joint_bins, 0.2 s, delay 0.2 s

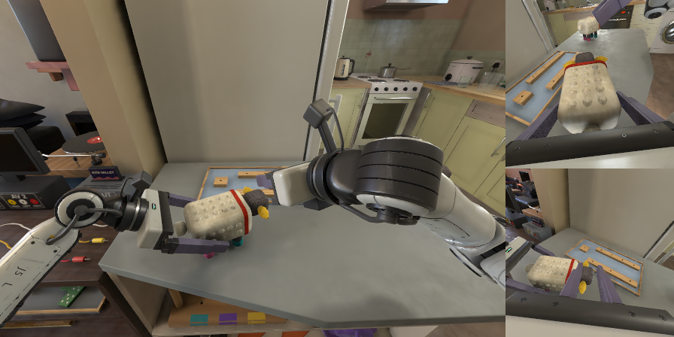R joints 62 39 -44 140 -141 99 56, 490 -121 209, 81 22 -54, 26 -97 0, 34. L joints 43 32 -37 104 -99 68 -30, 507 14 74, 21 -79 -58, -97 -26 0, 128. Torso joints 373. Base. Camera 158 -17 453, 83 -16 -54, -19 -98 0

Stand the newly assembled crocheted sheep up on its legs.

128 128 128 128 128 128 128 68 131 138 136 135 139 135 131 255 128 128 128 128
